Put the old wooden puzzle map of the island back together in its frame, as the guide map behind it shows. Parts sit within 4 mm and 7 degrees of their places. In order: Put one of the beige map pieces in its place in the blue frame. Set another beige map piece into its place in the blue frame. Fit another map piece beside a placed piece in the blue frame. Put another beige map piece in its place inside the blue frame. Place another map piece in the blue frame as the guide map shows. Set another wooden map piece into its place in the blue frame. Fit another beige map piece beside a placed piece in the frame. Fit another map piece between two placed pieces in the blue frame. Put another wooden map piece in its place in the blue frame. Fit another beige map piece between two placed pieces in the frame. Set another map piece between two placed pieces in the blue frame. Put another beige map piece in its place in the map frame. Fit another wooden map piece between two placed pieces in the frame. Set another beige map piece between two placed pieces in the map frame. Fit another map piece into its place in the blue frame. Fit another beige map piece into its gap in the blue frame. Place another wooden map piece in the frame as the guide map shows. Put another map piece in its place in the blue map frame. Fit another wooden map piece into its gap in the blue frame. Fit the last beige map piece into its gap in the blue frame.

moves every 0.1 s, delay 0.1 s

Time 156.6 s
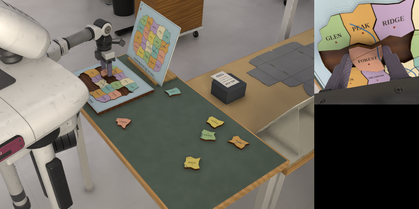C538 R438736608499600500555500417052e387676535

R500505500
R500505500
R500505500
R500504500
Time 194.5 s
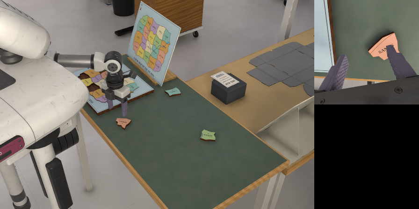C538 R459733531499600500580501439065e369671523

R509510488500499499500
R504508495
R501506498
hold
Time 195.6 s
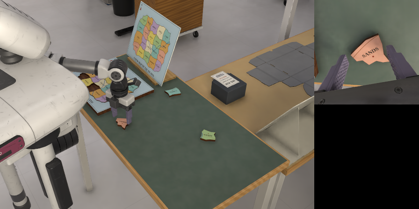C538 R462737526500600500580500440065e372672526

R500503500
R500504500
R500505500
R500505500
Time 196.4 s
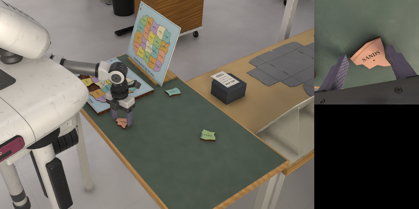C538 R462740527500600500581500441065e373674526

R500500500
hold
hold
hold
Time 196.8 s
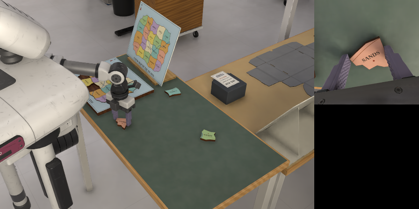C538 R462740527500600500581500441058e373674526

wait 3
R500496500
R500491500
R499485502
R496480506500501500500
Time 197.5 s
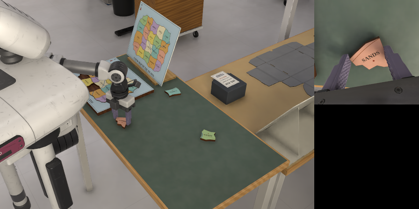C538 R462739527500600500581500441057e373673526

R490479515500504500500
R483481525499506500500
R476486538499509500500
R469492548500511500500
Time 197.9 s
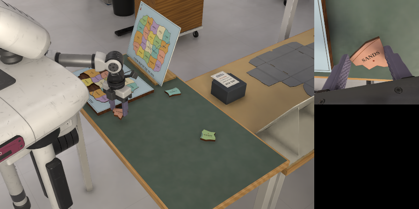C538 R458730533500600500578500437057e369670523

R465497554501513500500e484512489
R463499556501513501500
R463500557501514501500
R463501557501514500500
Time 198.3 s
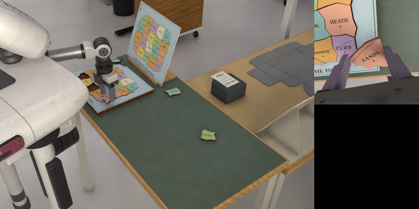C538 R444728554500600499565499424057e362674518

R463501557501514500500
R463501558501514500500
R463500558501514501500
R464500556501513501500
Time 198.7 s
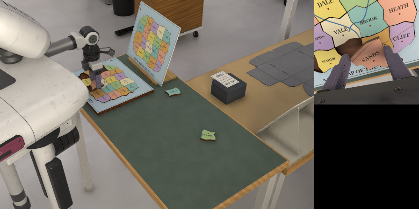C538 R428728578500600499549499413057e362677518

R468500551501512501500
R473501543501510500500
R481502531501507500500
R488503520501505501500
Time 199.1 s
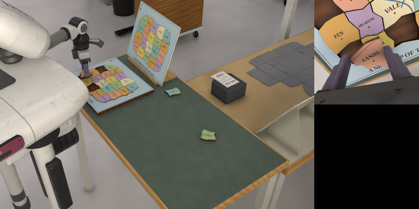C538 R414729599500600499533499406057e368678524

R495506511
R498509504
R500511501500500500500
R501511500
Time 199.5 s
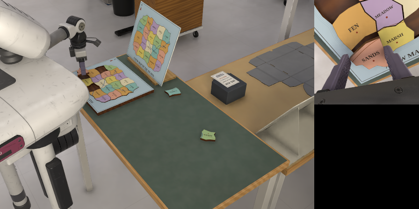C538 R410731605499600499529500404057e370679525

R501509500
R500506500
hold
hold
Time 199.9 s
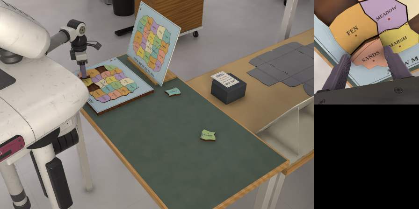C538 R410735605499600499529499404057e370681526

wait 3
R500501500
R500502500
R500504500
R500505500
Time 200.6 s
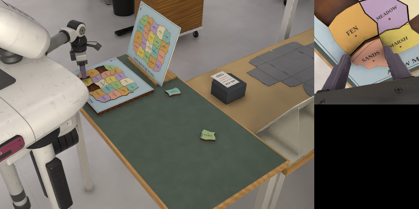C538 R410736605499600499529499404057e370681526

R500505500
R500503500
R500502500
hold
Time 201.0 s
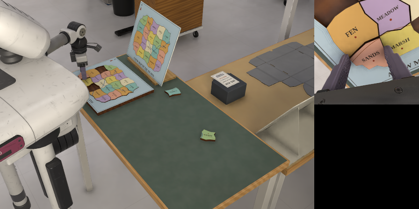C538 R410737605499600499529499404057e370682526

hold
hold
R500500500500500500510
R500500500500500500507
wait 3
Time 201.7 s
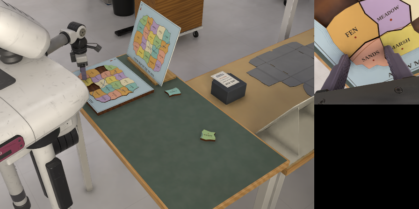C538 R410737605499600499529499404065e370682526

hold
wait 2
R500496500
R501492500
R502488498
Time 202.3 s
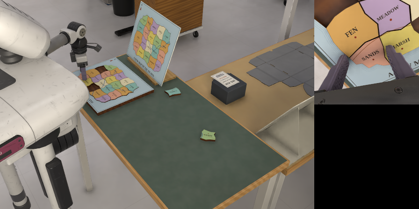C538 R410737605499600499529499404064e370682526

R506485496
R514485490
R523488483500501500500
R534494475500502500500
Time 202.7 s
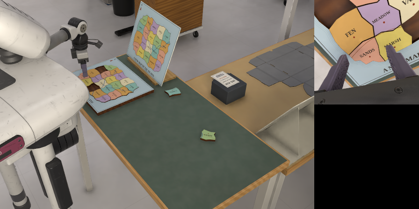C538 R413731603499600499529500404064e370679525

R542498468500502500500
R548500464500502500500e502503502
R550500463499502499500e507501505
R552500463499502499500e510500507
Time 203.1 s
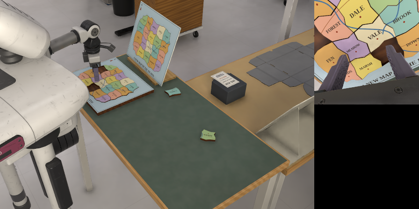C538 R430730590499600500526500403064e370678525

R552500462500503500500
R551500462500503500500
R551501462499502500500
R551500462499502500500
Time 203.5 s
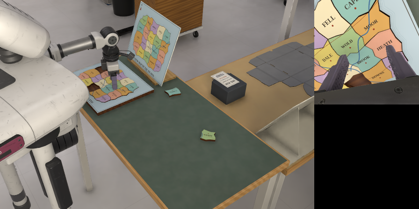C538 R452729574499600500522500402064e375677529

R551500462500503500500
R551500462500503499500
R551500462499502499500
R551500462499502500500
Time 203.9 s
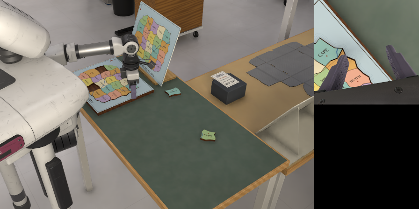C538 R474729558499600500519500402064e388675535

R551500462500503500500e545500513
R551500462
R551500463500502500500
R551500463500503500500
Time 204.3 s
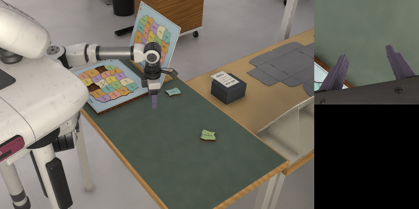C538 R496730542499600500516500401064e407674540

R551500462500503499500
R551500462500502499500
R551500462500502500500
R550503463500503500500
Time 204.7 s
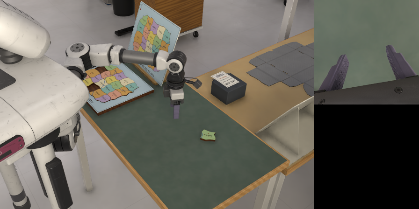C538 R517729526499600500512500401064e430673541

R548506465
R541509469500502499500
R533512475
R522513484500501499500
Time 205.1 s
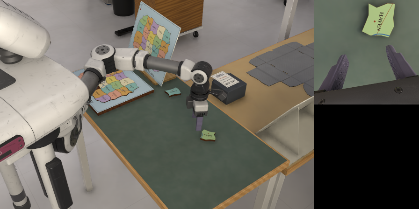C538 R537732511499600500509501400064e452673536

R513512492
R505509497
R501506499
R500503500
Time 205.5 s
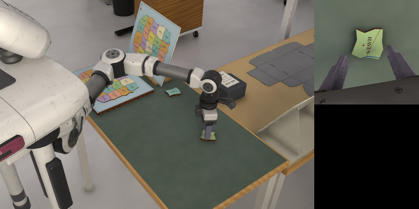C538 R544737507499600500508500400064e459676534

hold
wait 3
R500501500
R500502500
R500503500
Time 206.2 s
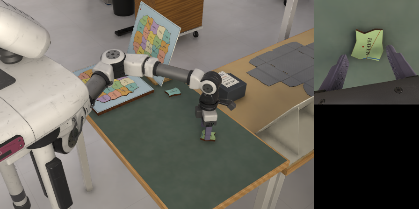C538 R544738507499600500508500400064e459676534

R500503500
R500504500
R500505500
R500505500
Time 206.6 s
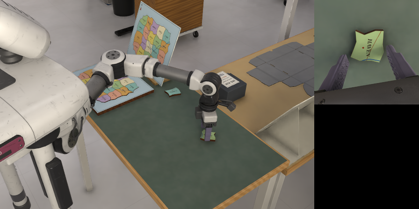C538 R544739507499600500508501400064e459677534

R500504500
hold
hold
R500500500500499500483
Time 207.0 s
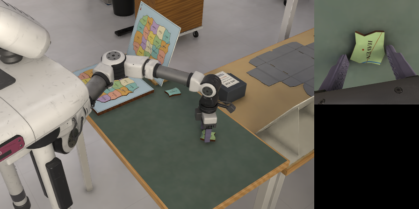C538 R544741507499600500508500400064e459678534

hold
hold
hold
hold
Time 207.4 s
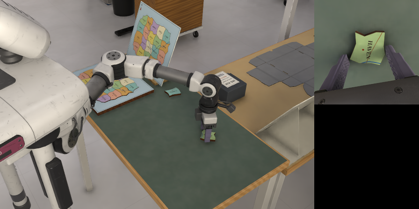C538 R544741507499600500509500400058e459678534

hold
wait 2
R500496499
R500490500
R498484501500499500500
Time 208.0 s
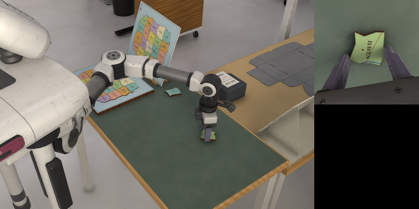C538 R544740506499600500509500400057e459678534

R494480503500497500500e493494502
R486478509500492500500
R476479515500486501500
R465484522500479501500
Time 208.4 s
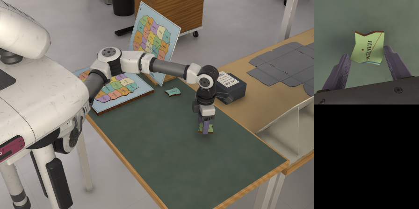C538 R540731509500600501517501401057e456674535

R456490527500474500500
R450495530499471500500
R448499532499469500500
R448501532500469501500
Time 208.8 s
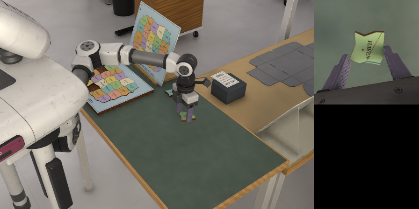C538 R521727521500600500553500415057e437670540

R448500532500469501500
R447500532500469501500
R447500533500469500500e445500493
R448500532500469500500
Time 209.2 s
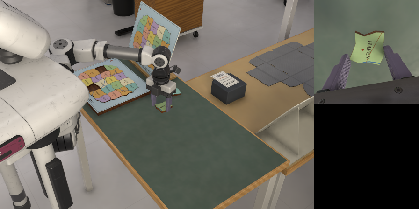C538 R498727534499600500586500448057e412668540

R448500532500469501500
R447500532500469501500
R447500533500469501500
R448500533500469500500
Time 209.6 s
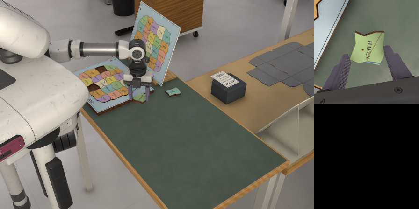C538 R476727548499600499600501492057e390667534

R448500533500469500500
R447500532500469501500
R447500532500469501500
R448500532500469500500e475501482
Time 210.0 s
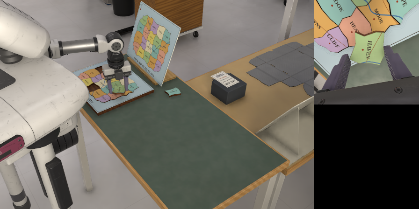C538 R453727562499600499593501538057e374666526

R450500532501470500500e478502483
R454500529501473501500e483501486
R461500524500477501500
R472502517500483500500
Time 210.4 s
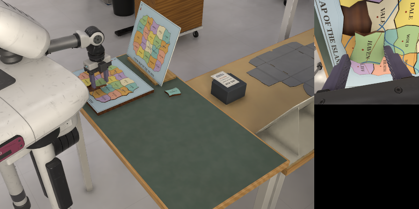C538 R433727574500600499569501572057e364666518

R482505511500489500500
R491508506
R497511502
R500512500
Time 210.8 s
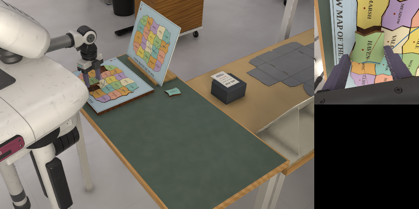C538 R426730579500600499558501581057e362667517

R501512500
R500509500500499500500
R500506500
R500503500
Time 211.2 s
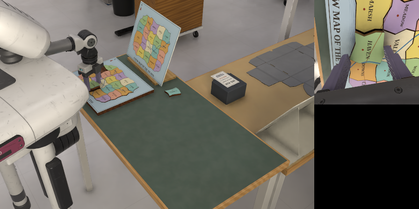C538 R426734579500600499558501582057e362669517

hold
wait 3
R500501500
R500502500500499500500
R500503500
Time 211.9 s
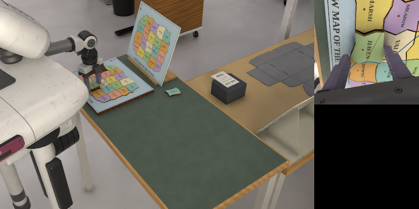C538 R426735579500600499558501582057e362670517

R500504500
R500505500
hold
R500501500
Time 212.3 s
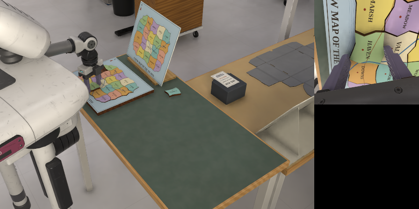C538 R426737579500600499557501582057e362671517

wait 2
R500501500500500500510
R500500500500500500507
R500500500
hold
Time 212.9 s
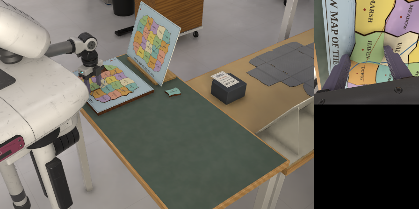C538 R426737579500600499557501582064e362671517

hold
hold
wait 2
R500497500
R500493500
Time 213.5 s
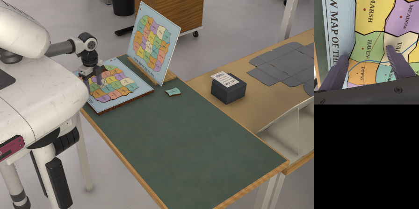C538 R426737579500600499557501582064e362671517

R502489499501501500500
R506487498501503500500
R516488495500507500500
R528491492499512500518
